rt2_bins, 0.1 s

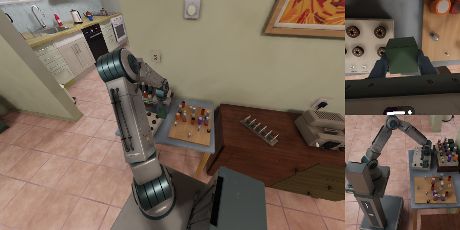R 261 -457 151, 0 1 -100, -99 -16 0, 53. Base. Head -67 47. Camera -44 77 772, 27 -63 -73, -92 -40 0

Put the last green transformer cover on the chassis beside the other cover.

0 147 127 129 128 127 126 156 128 128 128 128 128
